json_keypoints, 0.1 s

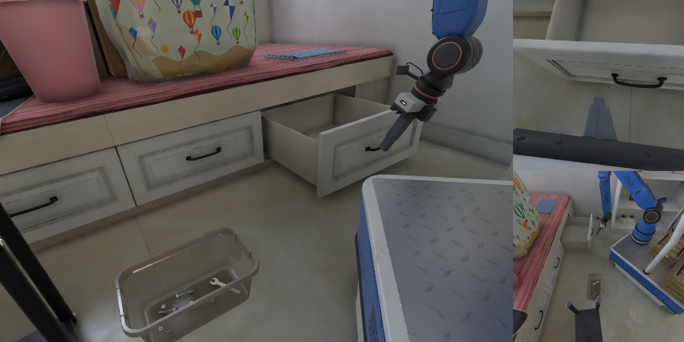R 708 171 200, 18 37 -91, 69 -71 -16, 0. Camera -94 339 557, 84 24 -49, 24 -97 -8
{"arm": {"points": [686.1, 126.7, 309.4, 700.9, 178.6, 201.7, 714.6, 164.3, 198.6]}}

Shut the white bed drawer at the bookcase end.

{"arm": {"points": [712.1, 103.3, 302.3, 742.4, 159.7, 200.4, 754.5, 144.1, 197.3]}}
